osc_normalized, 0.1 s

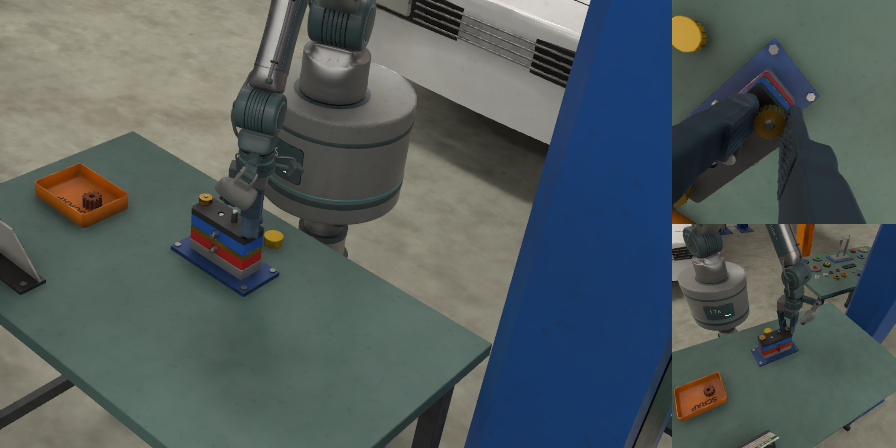R 452 291 120, 0 0 -100, 70 72 0, 23. Base. Camera 1369 1477 1170, -57 -60 -56, -77 62 12

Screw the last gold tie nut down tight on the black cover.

[0.003, 0.001, 0.000, -0.001, -0.001, -0.145, 1.00, 0.000, 0.000, 0.000]
